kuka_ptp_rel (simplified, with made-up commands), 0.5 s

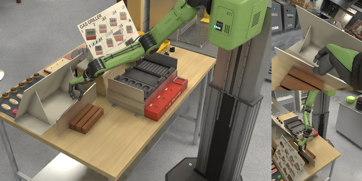R joints 17 33 62 -57 71, 522 -531 962, 16 3 -99, 31 -95 2, 15, tips 15 32 124, 24 62 125, 6 62 125, -10 40 65. Torso joints 931. Base. Camera 1250 631 2008, -56 -57 -60, -71 70 0

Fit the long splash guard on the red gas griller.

PTP_REL {A1 2.42, A2 -1.38, A3 -7.81, A4 5.69, A5 -1.17}
GRIP(2.8)
SET_thumb({thumb_x 0.1, thumb_y 6.3, thumb_z 0.0})
SET_index({index_x 0.0, index_y -6.2, index_z 0.1})
SET_middle({middle_x 0.0, middle_y -8.0, middle_z 0.1})
